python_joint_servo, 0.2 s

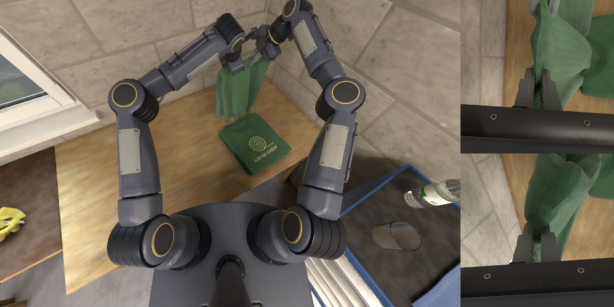R joints 10 63 61 30 -45 82 -108, 710 -119 1161, 25 52 -82, -78 -40 -49, 8. L joints -3 67 71 58 -97 79 -13, 672 -43 1159, 56 -9 -82, -78 -40 -49, 7. Torso joints 589. Base. Head -2 61. Camera 41 -4 1584, 48 -2 -88, -4 -100 0
right.servo_j([0.167, 1.103, 1.066, 0.531, -0.792, 1.437, -1.886])
right.gripper.move(0.008)
left.servo_j([-0.059, 1.175, 1.242, 1.011, -1.695, 1.381, -0.227])
left.gripper.move(0.007)
torso.move(0.589)
base.move(0.000, 0.000, 0.000)
head.move(-0.042, 1.064)

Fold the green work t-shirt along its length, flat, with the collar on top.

right.servo_j([0.089, 1.126, 1.048, 0.382, -0.799, 1.519, -1.920])
right.gripper.move(0.006)
left.servo_j([-0.084, 1.167, 1.247, 0.946, -1.668, 1.403, -0.267])
left.gripper.move(0.004)
head.move(-0.044, 1.063)
